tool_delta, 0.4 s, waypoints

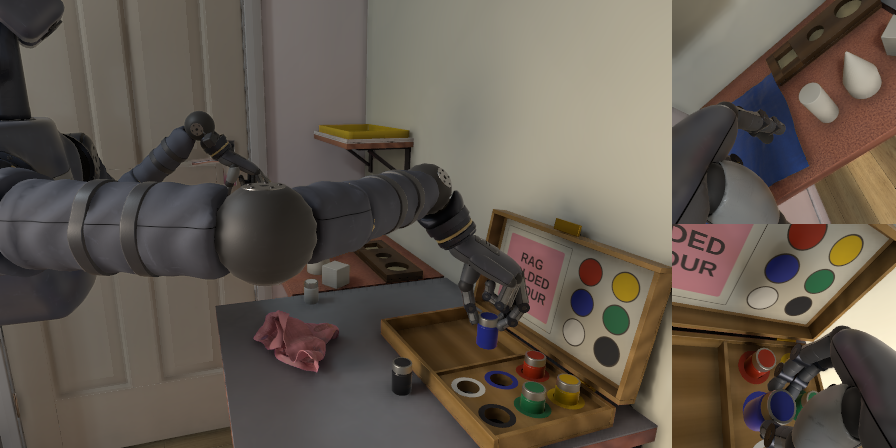R 232 323 646, 0 100 0, 97 0 -26, 22, tips 15 27 124, 24 64 125, 7 64 125, -10 43 56, -22 41 51. L -235 266 1204, 0 100 0, -96 0 -29, 96, tips 15 12 123, 23 -106 124, 6 -106 125, -10 -40 67, -21 -39 60. Base. Camera 1216, 0 26 96, 100 0 0

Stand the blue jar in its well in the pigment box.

R479523532499499516485t502518494i498491497m500490496r500500500l500500500 L500500500t500500500i500500500m500500500r500500500l500500500 B500500500
